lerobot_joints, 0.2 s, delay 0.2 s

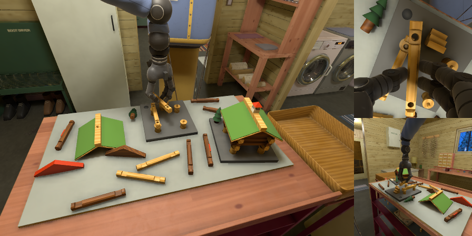R joints 100 29 -112 120 -71 0 52, 613 -77 140, -1 0 -100, -62 79 1, 13, tips 0 -19 176, 15 17 178, -15 17 178. Torso joints 817. Base. Camera 1296 -7 617, -76 1 -65, -2 100 5
{"j1.pos": 100.1, "j2.pos": 29.0, "j3.pos": -111.5, "j4.pos": 120.3, "j5.pos": -71.3, "j6.pos": -0.1, "j7.pos": 51.5, "grip.pos": 9, "thumb_x.pos": 0.0, "thumb_y.pos": -18.8, "thumb_z.pos": 176.3, "index_x.pos": 15.2, "index_y.pos": 16.9, "index_z.pos": 178.4, "middle_x.pos": -15.2, "middle_y.pos": 17.0, "middle_z.pos": 178.0, "t1.pos": 817.0, "forward.pos": 0.0, "left.pos": 0.0, "turn_left.pos": 0.0}

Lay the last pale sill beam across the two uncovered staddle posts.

{"j1.pos": 100.4, "j2.pos": 22.1, "j3.pos": -111.9, "j4.pos": 117.4, "j5.pos": -69.3, "j6.pos": 0.7, "j7.pos": 72.4, "grip.pos": 0, "thumb_x.pos": 0.0, "thumb_y.pos": -9.9, "thumb_z.pos": 172.8, "index_x.pos": 15.2, "index_y.pos": 9.4, "index_z.pos": 175.6, "middle_x.pos": -15.2, "middle_y.pos": 9.5, "middle_z.pos": 175.3, "t1.pos": 817.0, "forward.pos": 0.0, "left.pos": 0.0, "turn_left.pos": 0.0}
